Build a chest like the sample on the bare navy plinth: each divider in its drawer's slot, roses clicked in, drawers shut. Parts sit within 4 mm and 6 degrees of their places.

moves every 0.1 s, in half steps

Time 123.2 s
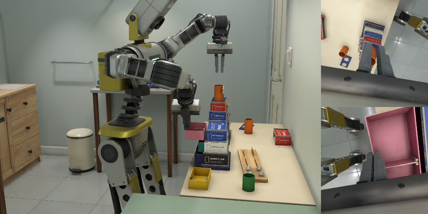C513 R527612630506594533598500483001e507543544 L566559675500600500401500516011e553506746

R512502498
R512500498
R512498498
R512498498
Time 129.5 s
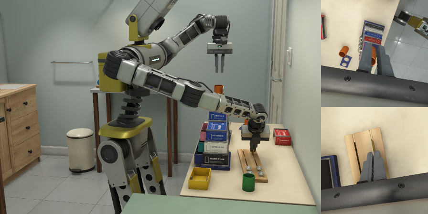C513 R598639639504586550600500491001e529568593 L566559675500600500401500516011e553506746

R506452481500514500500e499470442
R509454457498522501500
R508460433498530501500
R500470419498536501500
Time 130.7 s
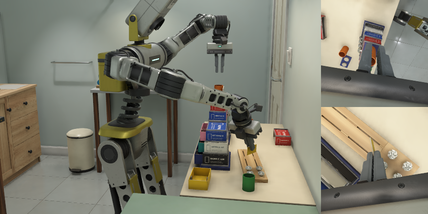C513 R586624597534589531568500427001e509551546 L566559675500600500401500516011e553506746

R445500447499538503500
R443502451499538503500
R441502452499538503500
R437502454499536503500
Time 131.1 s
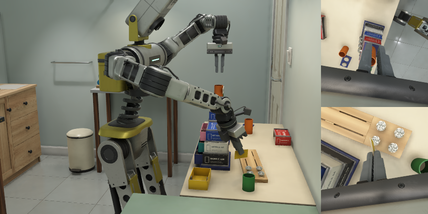C513 R575624588540589521548500412001e497547537 L566559675500600500401500516011e553506746

R434504456499536503500
R433504458499538503500
R431504459499538503500e441496477
R425504460500538504500
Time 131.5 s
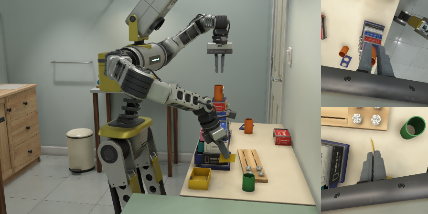C513 R559625577543590508518500402001e483547531 L566559675500600500401500516011e553506746

R423504461502538504500
R421508462501536502500
R421510462499534503500
R433516467499530503500
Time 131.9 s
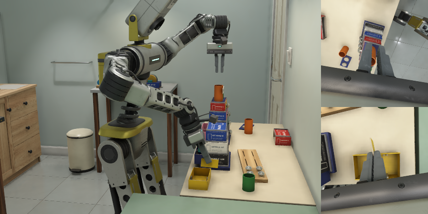C513 R544626570542591498494500400001e467548528 L566559675500600500401500516011e553506746

R455522479501522502500
R476522488501514502500
R491512496
hold
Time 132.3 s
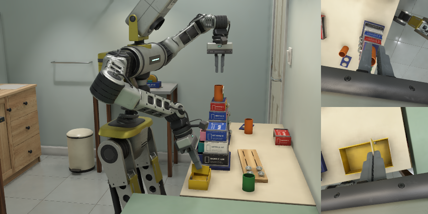C513 R535630565540591492479500402001e462549528 L566559675500600500401500516011e553506746

hold
R500502500
R498504501
R496506502500502500500
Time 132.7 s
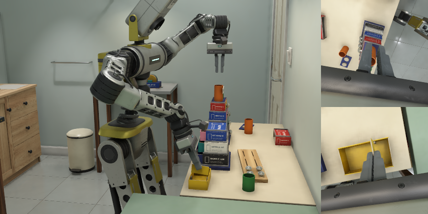C513 R535630565540591492479500402001e463549528 L566559675500600500401500516011e553506746

R496506502
R498506501
R500508500
R500510500
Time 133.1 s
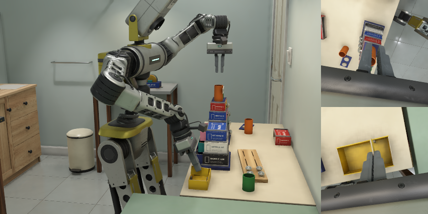C513 R534632566540591491479500402001e463550528 L566559675500600500401500516011e553506746

R500510500
R500508500
R502506499
R502504499
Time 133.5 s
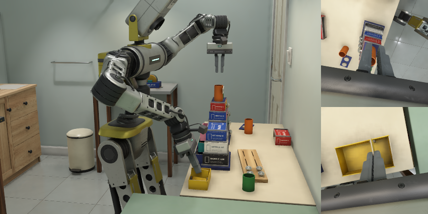C513 R535634566540591491479500402001e464551528 L566559675500600500401500516011e553506746

R502504499
R502502499499500498500
R500502500498500496500
R500502500497500495500
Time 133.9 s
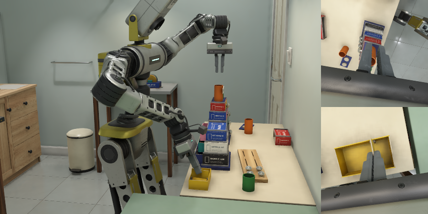C513 R535634566542590490479500402001e464551528 L566559675500600500401500516011e553506746

R498502501499500494500
R498502501498500492500
R498504501498500492500
R498506501499500494500
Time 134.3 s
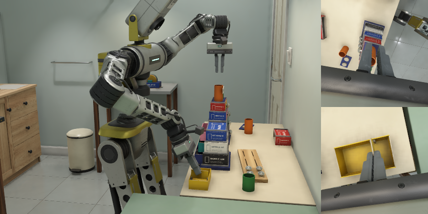C513 R534635566546588489479500402001e462552528 L566559675500600500401500516011e553506746

R498508501499500494500
R498510501499500494500
R500510500
R500510500
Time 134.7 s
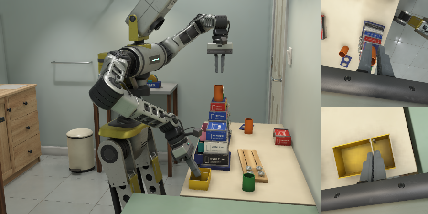C513 R534637566549586489478500402001e461554529 L566559675500600500401500516011e553506746

R500510500
R499510498
R499508498
R500508500
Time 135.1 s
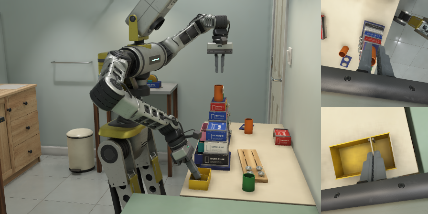C513 R534639566549586489478500402001e462555529 L566559675500600500401500516011e553506746

R501510502
R500510500
R500510500
R500508500
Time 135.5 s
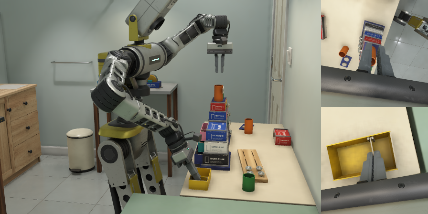C513 R534641566549586489478500402001e463556529 L566559675500600500401500516011e553506746

Re509496500
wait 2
R500504500
R500500500
hold
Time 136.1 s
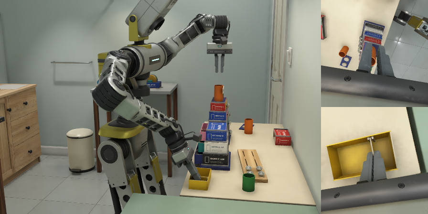C513 R534641566549586489479500402001e464555529 L566559675500600500401500516011e553506746

hold
hold
R500500500500500500515 L518516509500490500506
R500498500 L536532517498480501500
R500482500 L551544523498474501500
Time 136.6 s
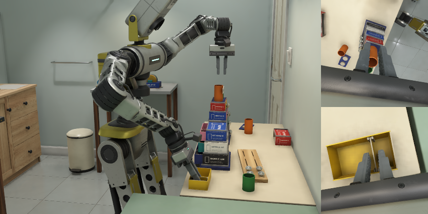C513 R534641566549586489479500402016e464555529 L570563676500600500400500509017e553509747

R501464502 L560552527497468499500
R505456506502500508500 L562554528497464499500
R513454511502500517500 L560552527497462499500
R524456524506500524500 L559550526499462498500e505516504
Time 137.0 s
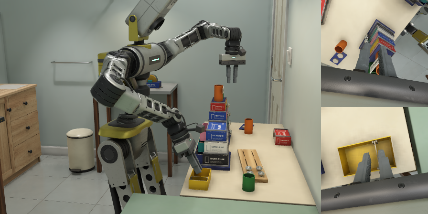C513 R535632567544589490478499402016e464551528 L583574682500600498402499483017e555515750

R530462532508500532500 L557548527499464498500e506522503
R534462534507500535500 L556546525499464498500e511532503
R535460532507500535500 L556546525497464499500
R534456521507500535500 L556546525497464499500
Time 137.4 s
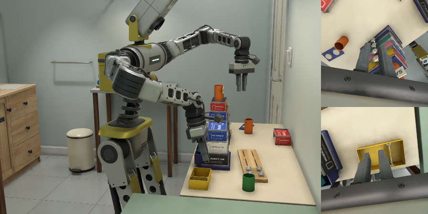C513 R543623574521598495479499402016e480546531 L595584688501600497410500456017e557521750

R531454511508500532500 L554544526499462498500
R526458502507500526500 L553544524498462496500
R519468497506502520500 L555544523498464496500e512526493
R510482497 L556544525499464498500e513526491
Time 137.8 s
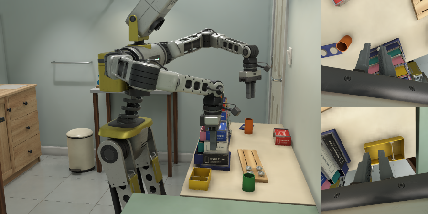C513 R548615575503600499479500402016e491542534 L606593693503600496424500435017e559525749

R504496498e505492502 L557544527499464498500
L557544527499464498500
L557546527498464496500
L560548527498464496500
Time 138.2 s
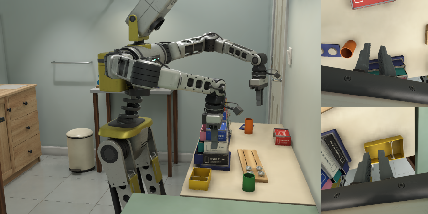C513 R549614574500600500478500402016e491541534 L620604699505600497447500415017e563530745

L561550527499464498500
L561552527499464498500
L557554527498466496500
L542550521498472496500
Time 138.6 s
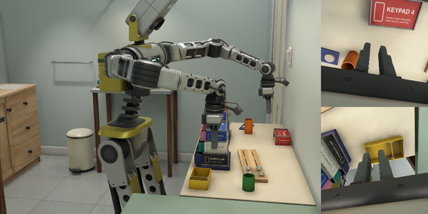C513 R549614574500600500478500402016e491541534 L633616705507600497472499404017e568537737

L527540513501480497500
L512522505
hold
L500500500
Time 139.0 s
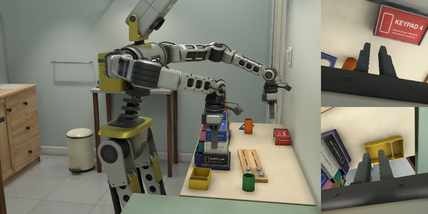C513 R549614574500600500478500402016e491541534 L636622707509600498481500402017e569541734

hold
L502502499500498500500
L511516499
L523532497
L533546494
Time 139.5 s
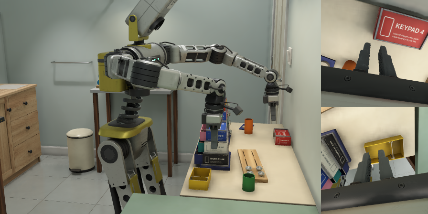C513 R549614574500600500478500402016e491541534 L639625707509600498482500402017e571544730

L533552494
L520548496
L508536498
L504520500
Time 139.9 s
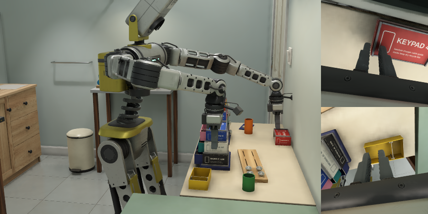C513 R549614574500600500478500402016e491541534 L644635706508600498482500402017e572555718

hold
hold
hold
L500500500500500500483
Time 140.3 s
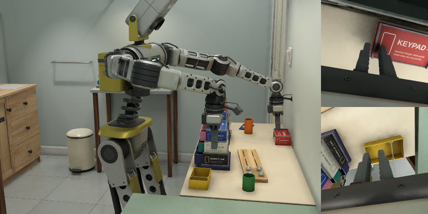C513 R549614574500600500478500402016e491541534 L644636705509600498482500402017e572556717

hold
hold
hold
L497490499
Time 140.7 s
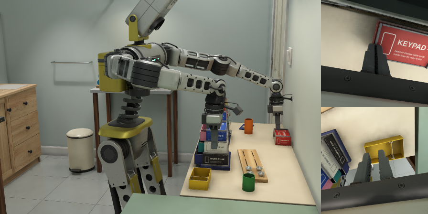C513 R549614574500600500478500402016e491541534 L644636705509600498482500402003e572556717

L495470498
L484454490e498448544
L463448477e493432556
L445448468
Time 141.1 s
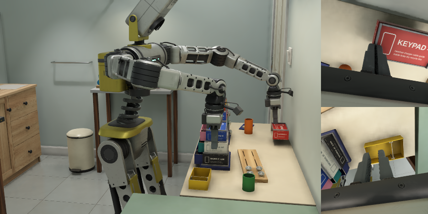C513 R549614574500600500478500402016e491541534 L638626702509600499482500402003e572546726

L433448458
L427450448
L426450441e484468533
L427452439
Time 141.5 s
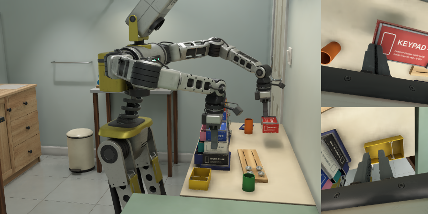C513 R549614574500600500478500402016e491541534 L623615691509600499482500402003e568535736

R500498500 L426454437
L427454434
L429456433
L432456434e502468483
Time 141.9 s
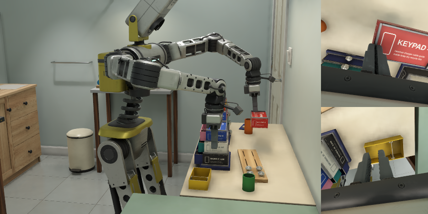C513 R549614574500600500478500402016e491541534 L609606679509600499482500402003e567529737

L432458432e505466475
L432460432e507470469
L432462430e506472465
L432462430e507472458
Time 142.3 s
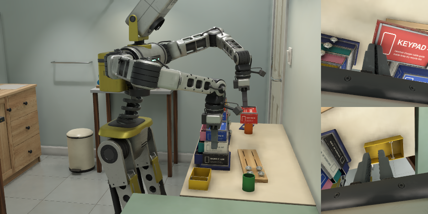C513 R549614574500600500478500402016e491541534 L592596662509600499482500402003e568522731

L432462430e507472453
L431466428e507472444
L431470428e505474436
L431474428e503476433
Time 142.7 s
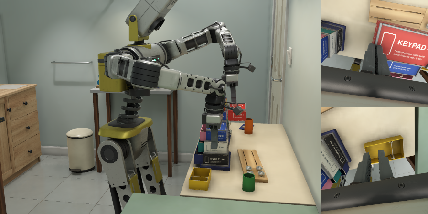C513 R549614574500600500478500402016e491541534 L577589646509600499482501402003e569516718

L428478427e500478432
L428486427e497480425
L427498430
L432506439
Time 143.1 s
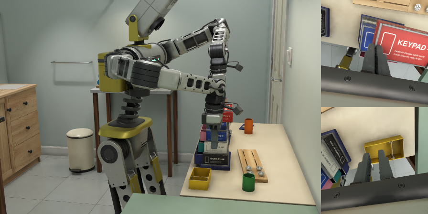C513 R549614574500600500478500402016e491541534 L561587631509600499482501402003e569512702

L445512455
L462512470
L481506485498498501500
hold
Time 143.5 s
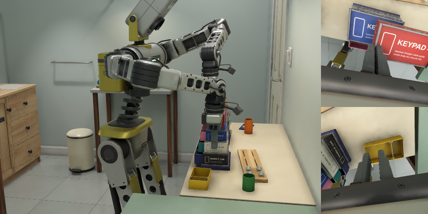C513 R549614574500600500478500402016e491541534 L554589625509600498483500401003e568512693

hold
L505506527502502499500
L508512554504500498500
L512510566504498500500
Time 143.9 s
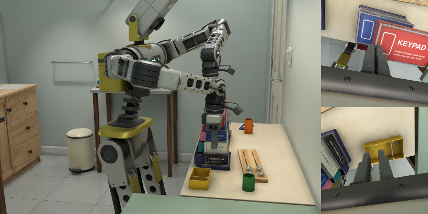C513 R549614574500600500478500402016e491541534 L555590633509600500483501402003e568513697

L510510562506500499500e502494546
L505516540e501496527
L502520517502500499500
L500520504
